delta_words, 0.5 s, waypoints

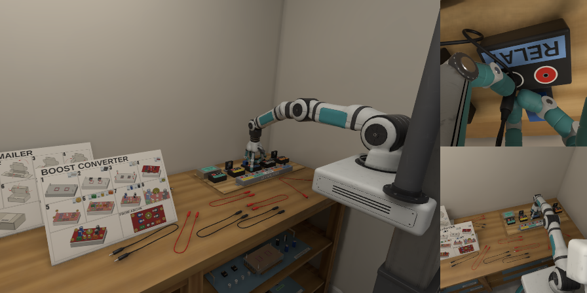R 236 514 1435, 5 99 15, -84 -3 54, 9, tips 0 -12 132, 102 -33 137, 6 9 131, -8 11 133, -103 -33 137. Base. Camera 570, 1 28 96, 100 -4 0

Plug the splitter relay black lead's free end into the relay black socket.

R left 2 down 1 near 2 tipleft 1 close 9t500503498i500500500m499498499r502497497l500500500 B500500500
